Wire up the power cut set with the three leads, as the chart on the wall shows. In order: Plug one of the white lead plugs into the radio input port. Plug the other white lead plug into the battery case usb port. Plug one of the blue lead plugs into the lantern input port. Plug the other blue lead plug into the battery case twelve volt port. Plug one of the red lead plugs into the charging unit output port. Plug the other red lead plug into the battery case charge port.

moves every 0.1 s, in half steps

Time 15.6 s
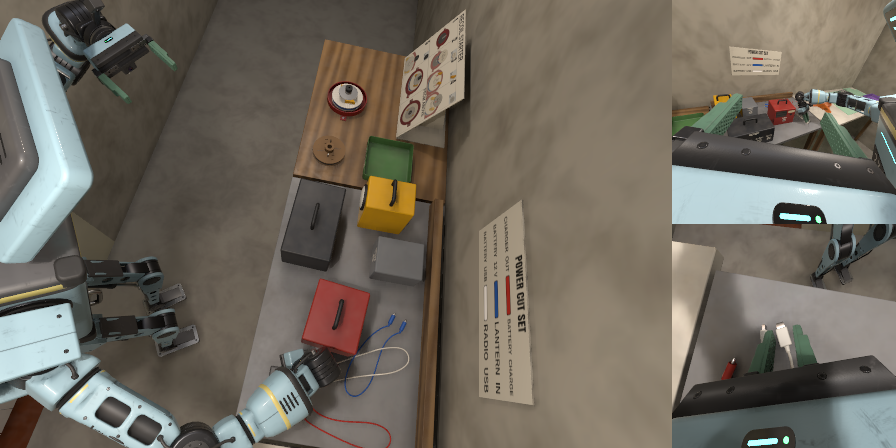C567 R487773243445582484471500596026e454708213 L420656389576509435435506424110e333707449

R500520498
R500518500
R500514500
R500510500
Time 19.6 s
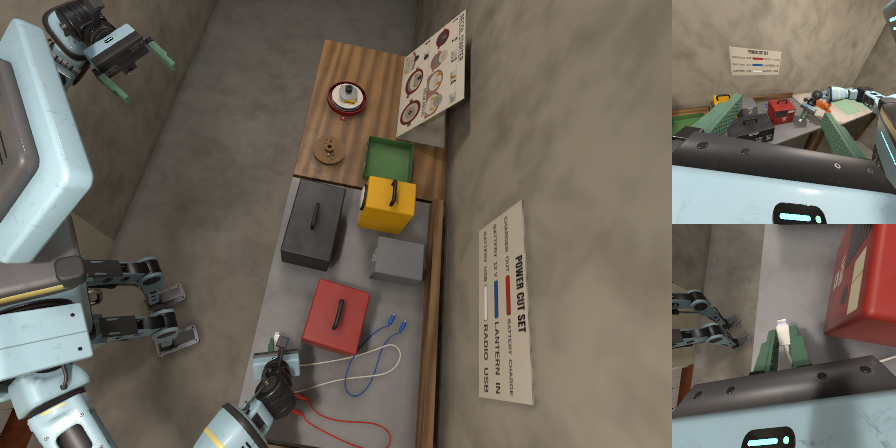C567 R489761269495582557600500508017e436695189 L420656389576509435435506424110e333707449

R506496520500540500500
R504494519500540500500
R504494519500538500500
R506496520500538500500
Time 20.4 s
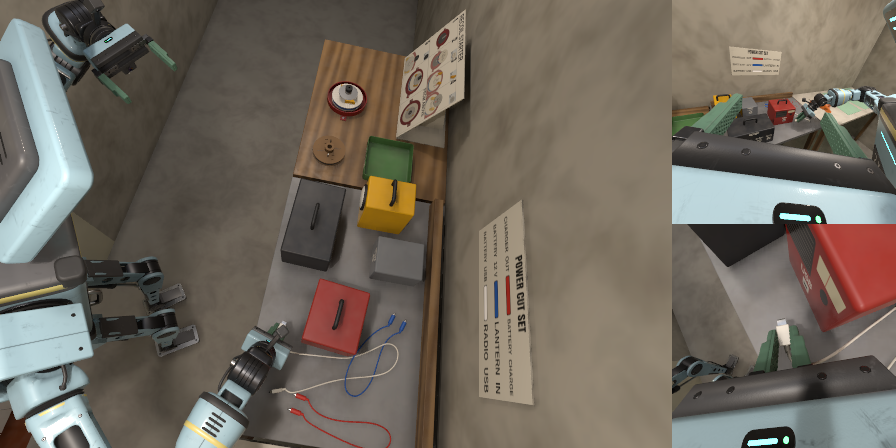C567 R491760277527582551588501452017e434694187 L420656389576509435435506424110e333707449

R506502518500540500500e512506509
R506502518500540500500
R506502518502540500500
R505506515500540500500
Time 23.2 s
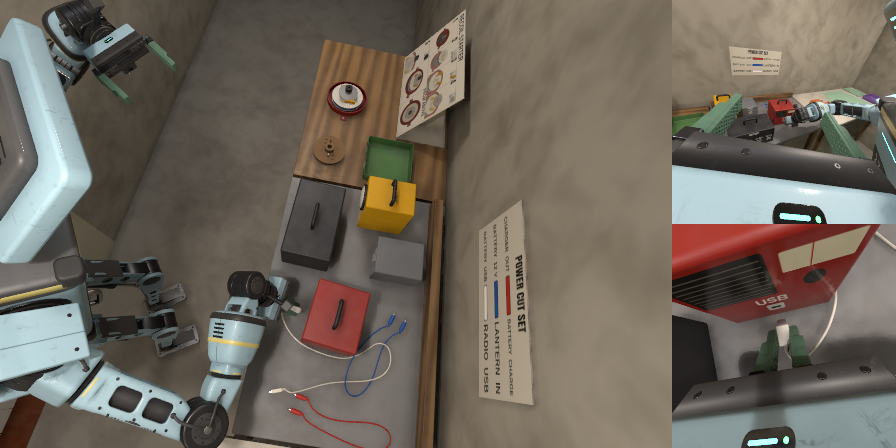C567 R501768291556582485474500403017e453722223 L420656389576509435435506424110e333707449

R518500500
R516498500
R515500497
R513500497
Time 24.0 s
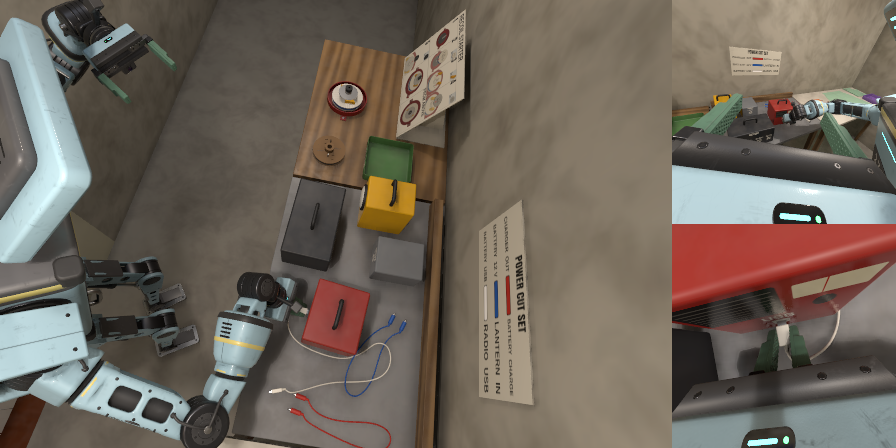C567 R506768290555582486475500403017e454721224 L420656389576509435435506424110e333707449

R520500494502500500500
R522502495502500500500
R524502493
hold
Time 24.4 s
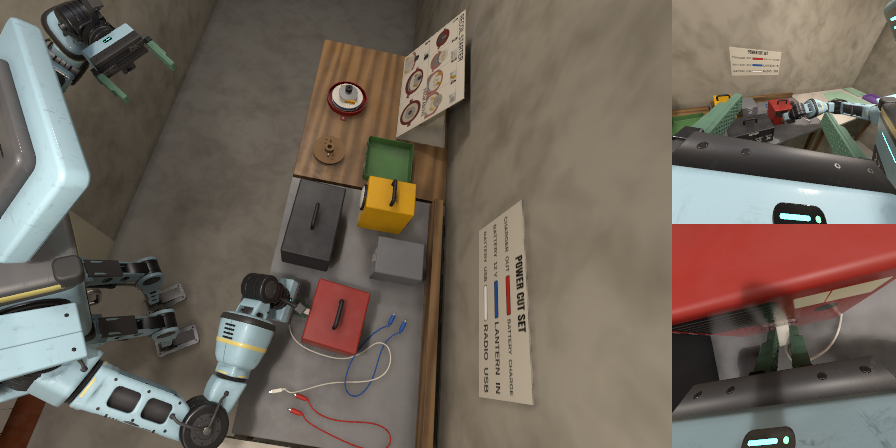C567 R507768290553584487475501403017e454721224 L419656389576509435435506424110e333707449

R517502496
hold
hold
R509502496500500498500
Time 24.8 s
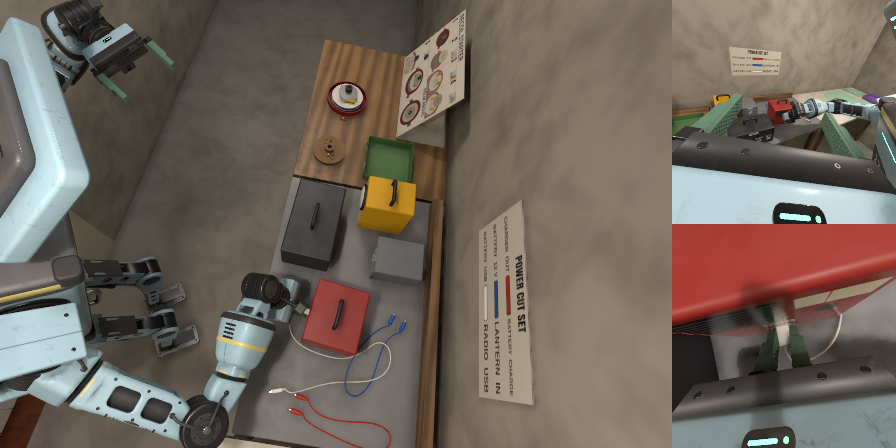C567 R507768290553584486475500403017e454721224 L419656389576509435435506424110e333707449

R502500499500500500500
R500500500
R496500501
hold
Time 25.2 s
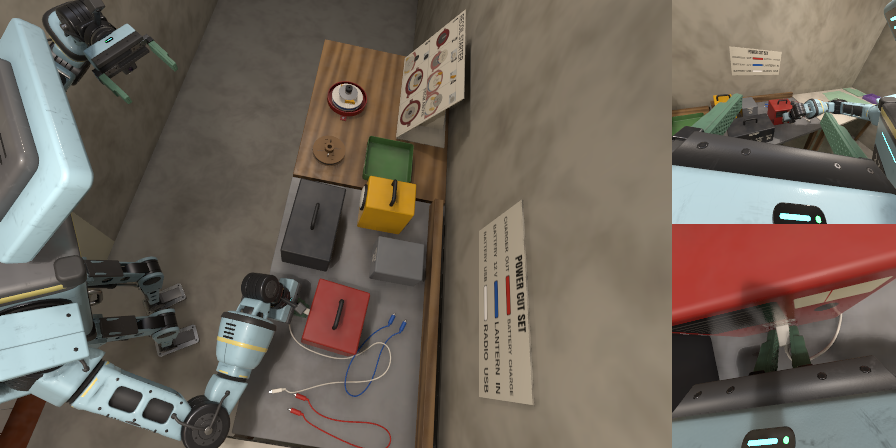C567 R507768290553584486474500403017e454721224 L420656389576509435435506424110e333707449

hold
R496500501500500502513
hold
hold
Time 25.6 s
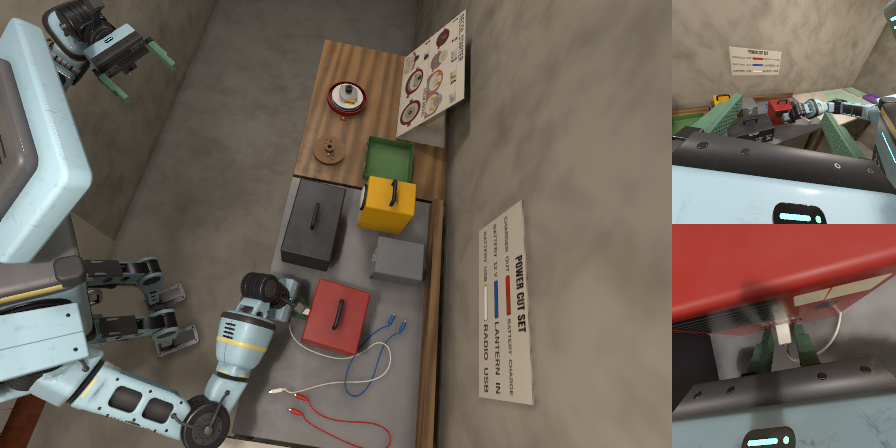C567 R507768290553584486475500403030e454721224 L420656389576509435435506424110e333707449

R500500500
hold
hold
hold
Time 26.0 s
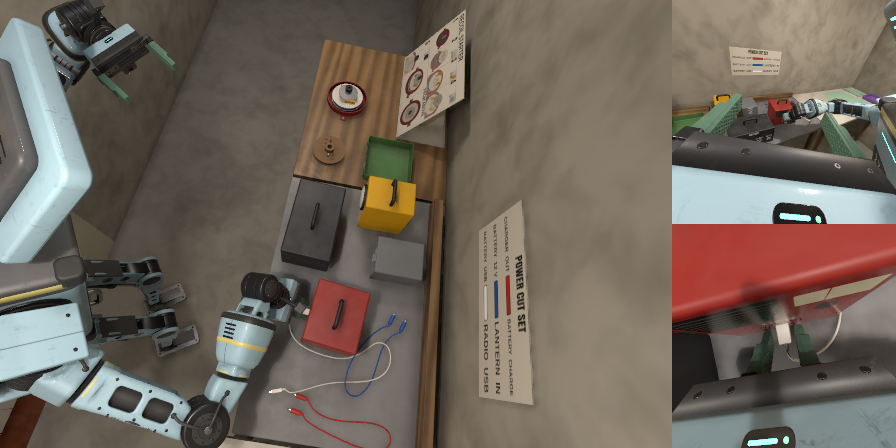C567 R507768290553584486475500403030e454721224 L420656389576509435435506424110e333707449

R491486502
R481472504500498500510
R472458504500494498500
R469454501500488498500
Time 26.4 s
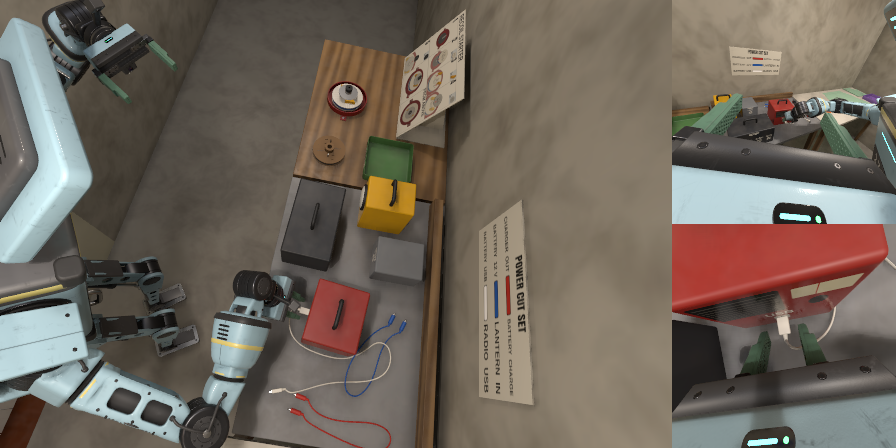C567 R502761291554584488478501403040e455720223 L420656389576509435435506424110e333707449

R477468495500478500500
R487488487498468500500
R492498482498464500500
R492500482500462500500
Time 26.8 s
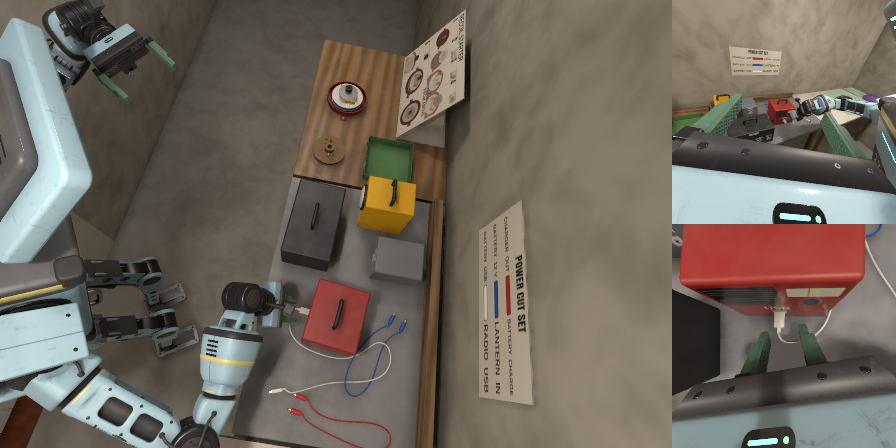C567 R499758288555583500501500400040e452715214 L420656389576509435435506424110e333707449

R491500484500462498500
R490500483500462498500
R490498481500460498500
R490498481500460500500
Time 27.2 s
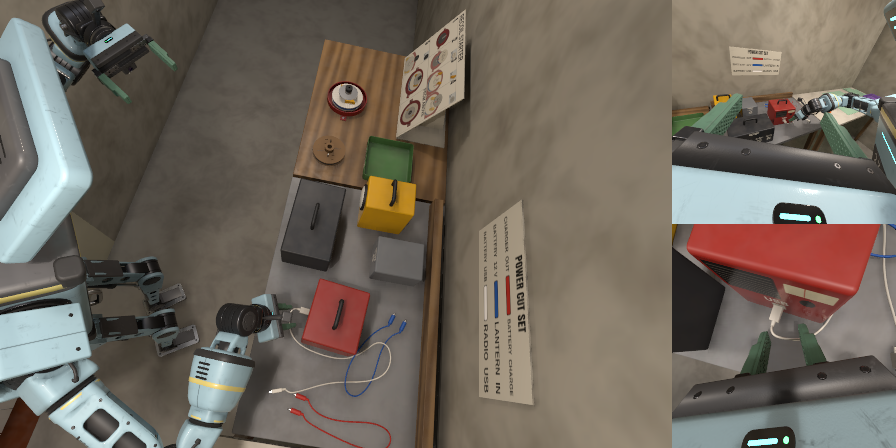C567 R497758284554583516530500404040e446709202 L420656389576509435435506424110e333707449

R492500482500462500500
R491500484500462498500
R490500481500462498500
R490500481502462500500
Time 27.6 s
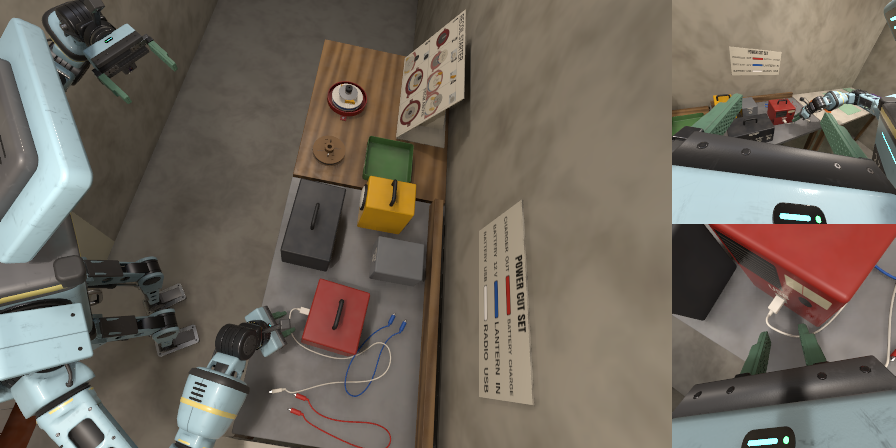C567 R495758280547583531555500417040e440701194 L420656389576509435435506424110e333707449

R492500482502462500500
R492500482500460498500
R492500482500460498500
R490500479500462500500
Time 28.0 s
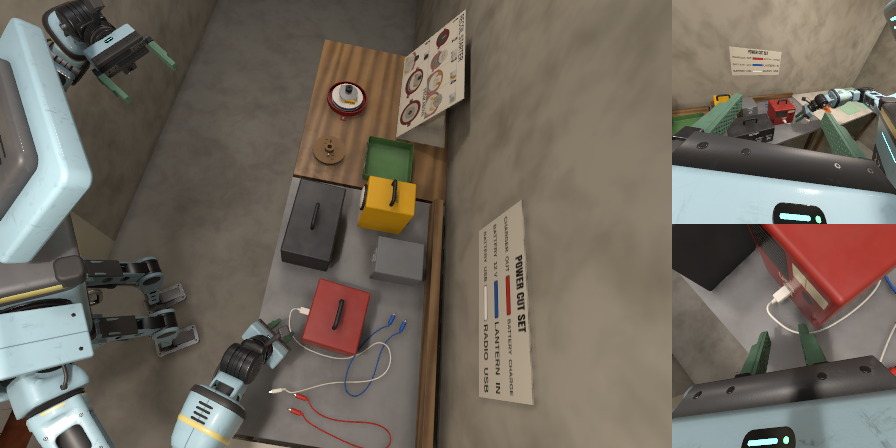C567 R493758276536582544577500436040e435695188 L420656389576509435435506424110e333707449

R490500479500462500500
R492500480500460500500
R494500480500460498500
R496500481500460498500
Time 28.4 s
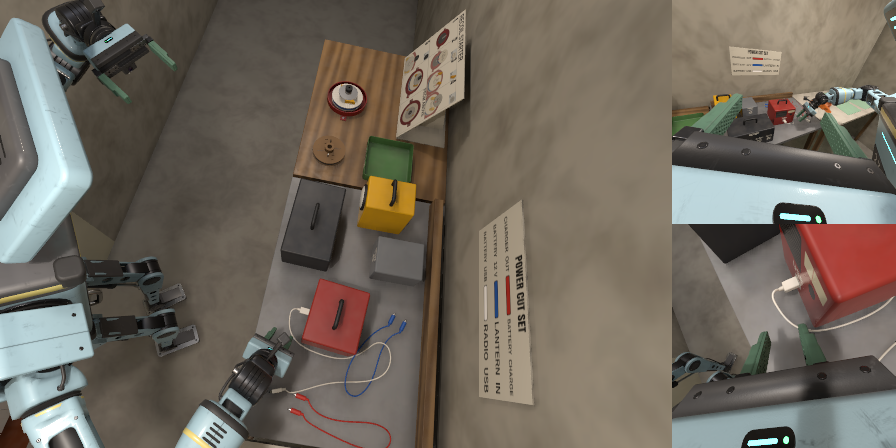C567 R492758271523582553592500460040e432691186 L420656389576509435435506424110e333707449

R496500481500462500500
R496500481502460500500
R498500481502460500500
R498502481500460498500
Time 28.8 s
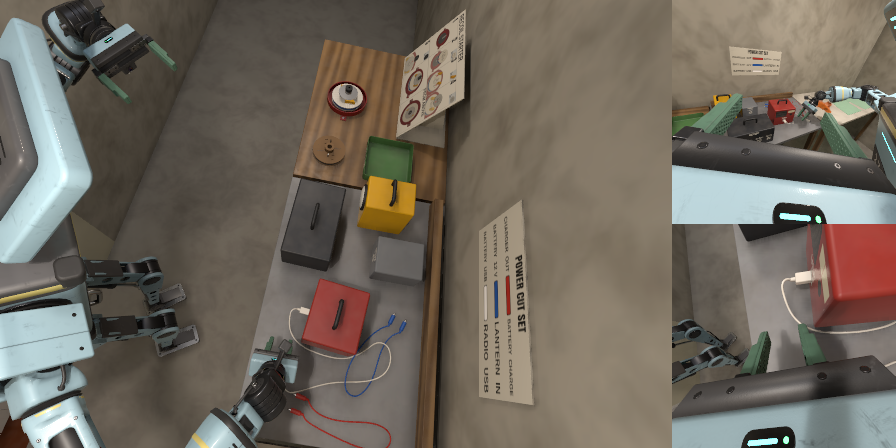C567 R491758267506581558599501488040e432691186 L420656389576509435435506424110e333707449

R499502479500460498500
R499502477500462500500
R499500479500462500500
R497502479500460500500
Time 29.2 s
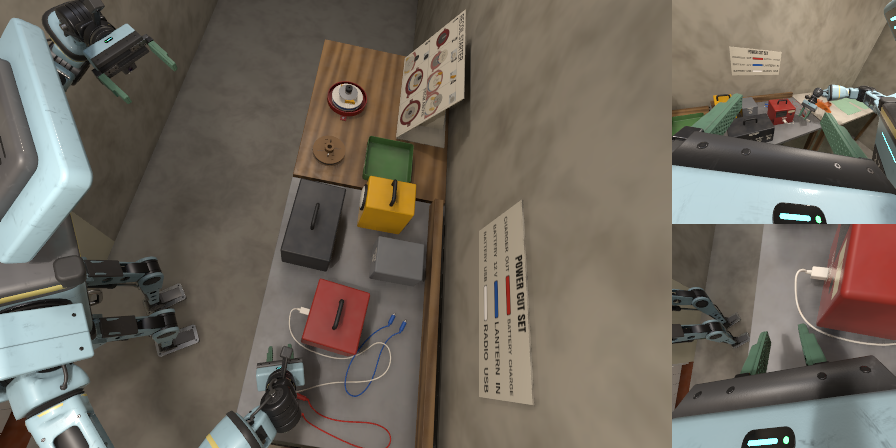C567 R491759263490581558599500517040e435694188 L420656389576509435435506424110e333707449

R499504477500460500500e521514517
R499506477500462500500e521512517
R499506477500462500500
R498506475500462500500
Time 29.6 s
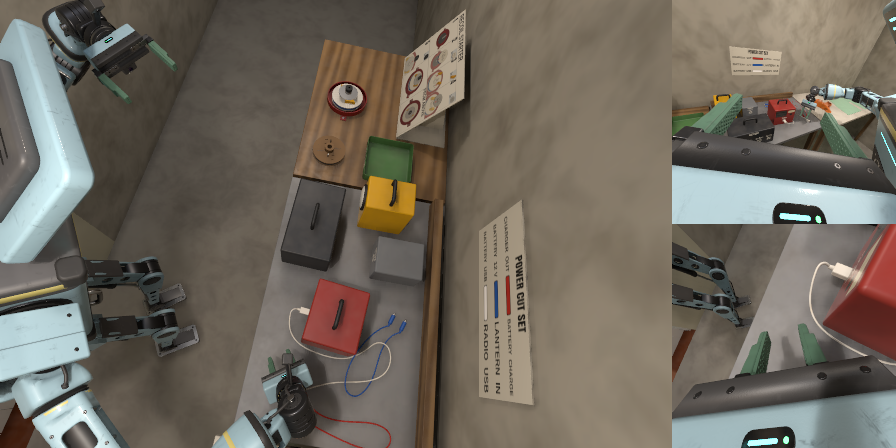C567 R491760258474581553590500544040e439697192 L420656389576509435435506424110e333707450

R500506475500462500500
R500506475500462500500
R499506477500462500500
R499508477500460500500
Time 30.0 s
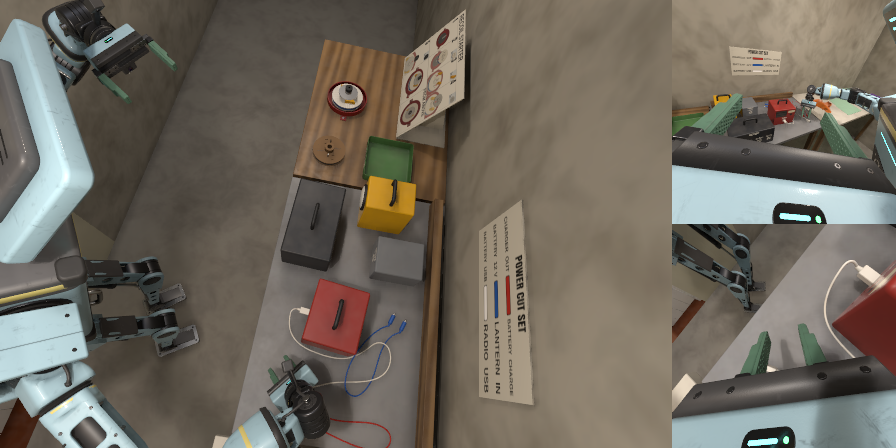C567 R490761252459580544573500568040e443701196 L420656389576509435435506424110e333707450

R500508475500460500500
R500508473500462502500
R500508473500462502500
R502508476500462500500
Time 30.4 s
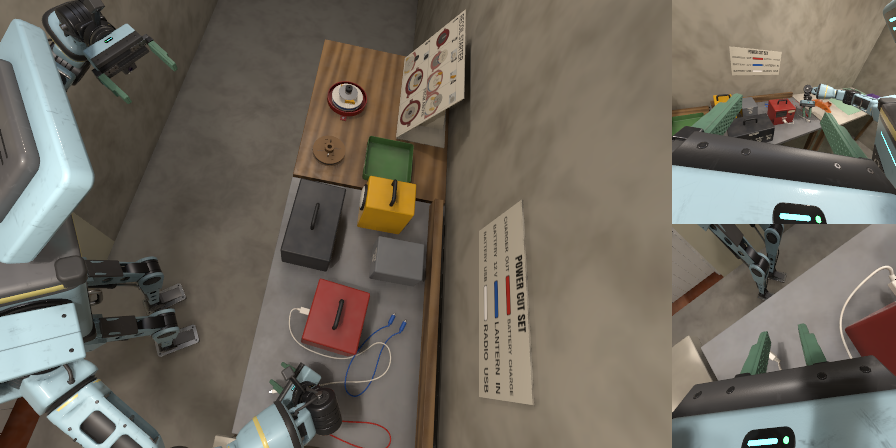C567 R491762247448579531551500586040e448704202 L420656389576509435435506424110e333707450

R502508476500462500500
R502508474498462500500
R502508474498460500500
R502508474500462502500
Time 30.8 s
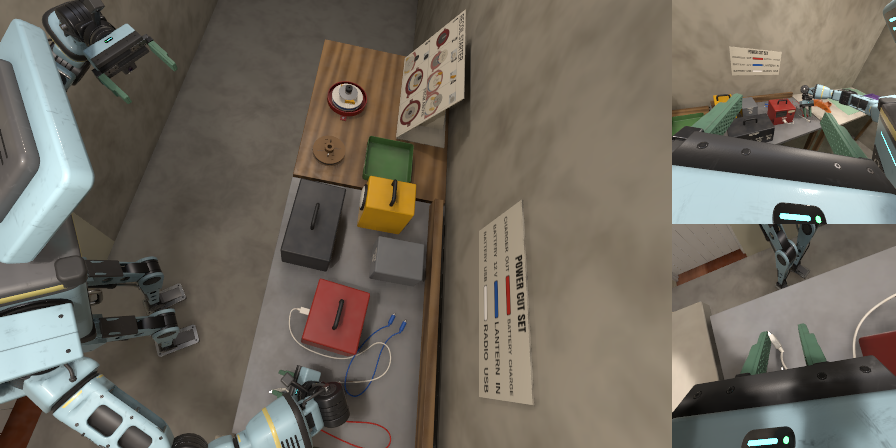C567 R491764242442579517528500596040e451705207 L420656389576509435435506424110e333707450

R504508476500462502500
R503508478500466500500
R502506482500474500500
R501504488500484500500
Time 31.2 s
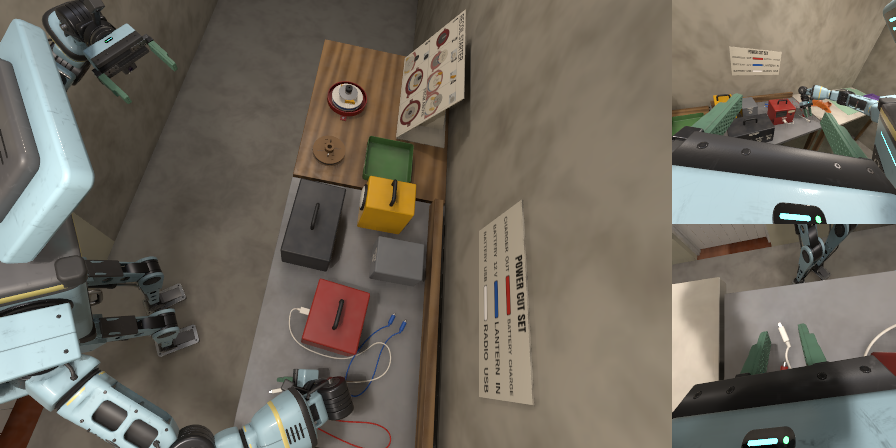C567 R491765237438579503504500600040e454706211 L420656389576509435435506424110e333707450

R501502496500492500500
R500500498
hold
hold
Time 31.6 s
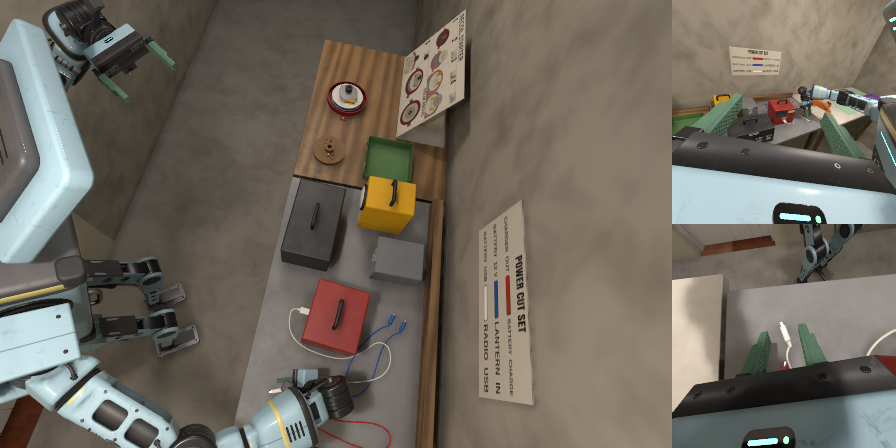C567 R492765236438579500500500600040e454706211 L420656389576509435435506424110e333707450

hold
R498504500496500499460
R497510497494500499500
R493516496492500498500
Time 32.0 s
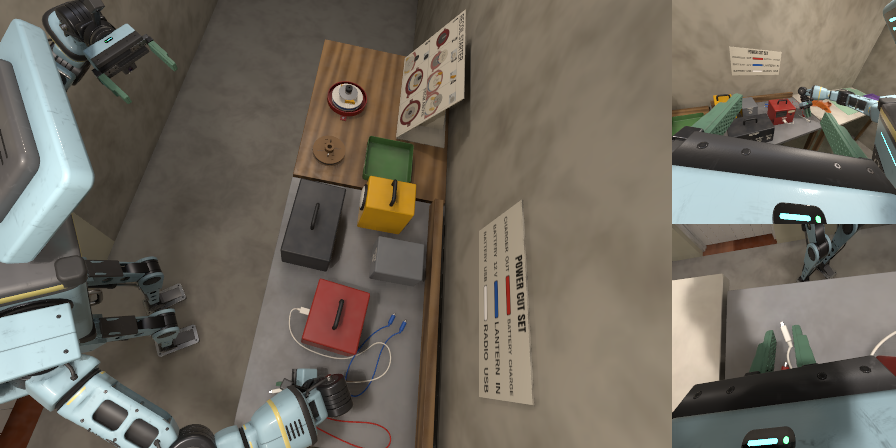C567 R491767236439579498500503600017e454706211 L420656389576509435435506424110e333707450

R491518494488500497500
R491520494486500497500
R491520494488500497500
R493516496490500500500
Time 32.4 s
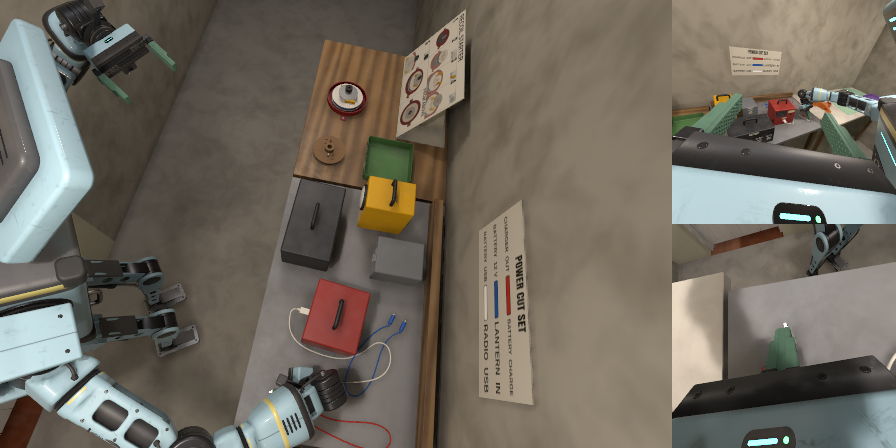C567 R489771235440580491500511599000e453707210 L420656389576509435435506424110e333707450

R495512497
R498514500496500499500
R500516500
R500516502
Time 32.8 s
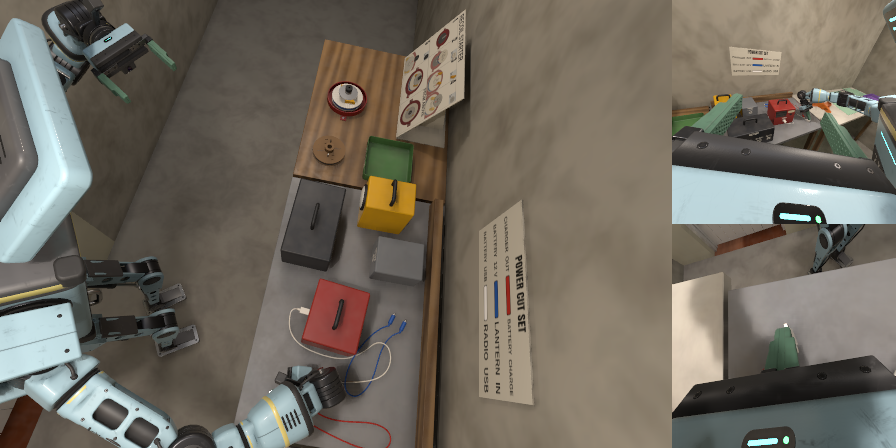C567 R489772235440580489500514599000e453708211 L420656389576509435435506424110e333707449

R499516504
R498514508502500500500
R498514510
R497514512504500499500
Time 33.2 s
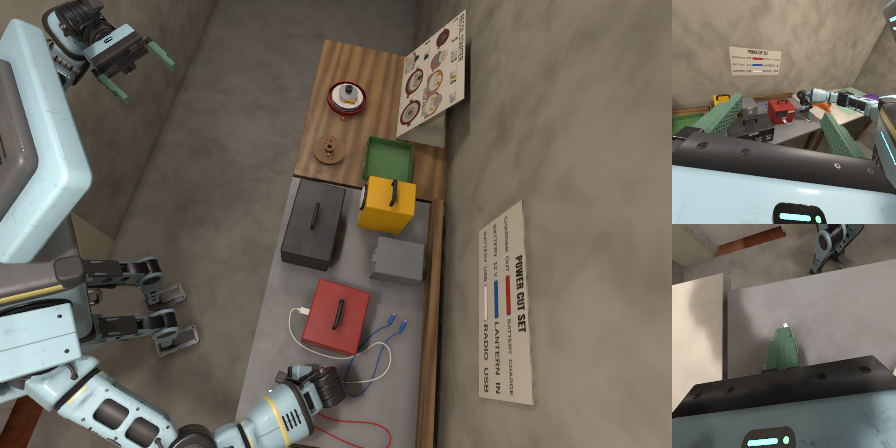C567 R489772235440579489500514599000e453708211 L420656389576509435435506424110e333707449

R497514514506500499500
R496514516506500499500
R496514516508500500500
R497514514510500500500
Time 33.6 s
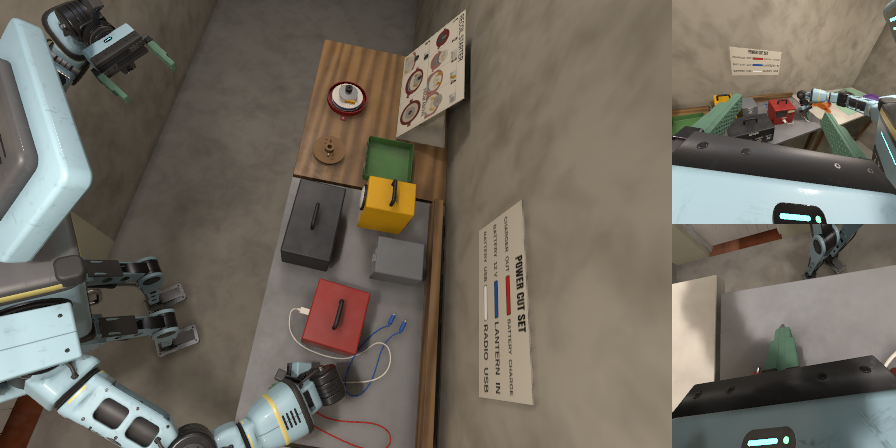C567 R488772238440579492500510600000e453708211 L420656389576509435435506424110e333707449

R498516508508500502500
R500514502508500502500
R500512502508500500500
R499504504508500500500
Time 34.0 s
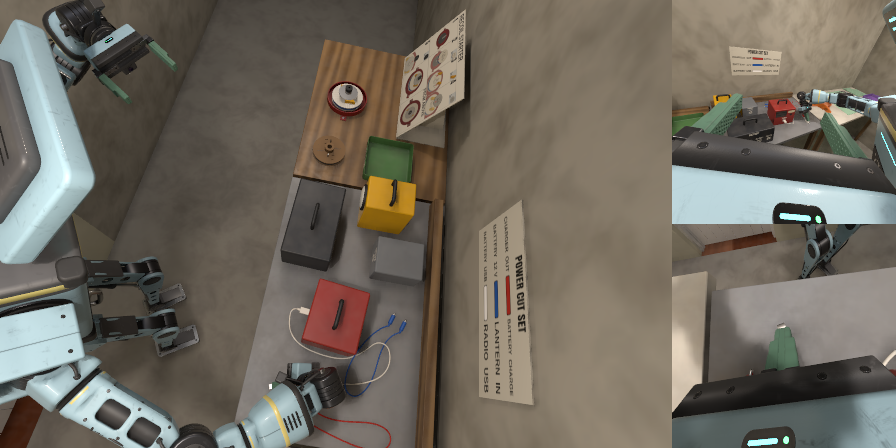C567 R488774239439579498500503600000e453709211 L420656389576509435435506424110e333707450

R499506504508500500500
hold
R499504504
R499500504
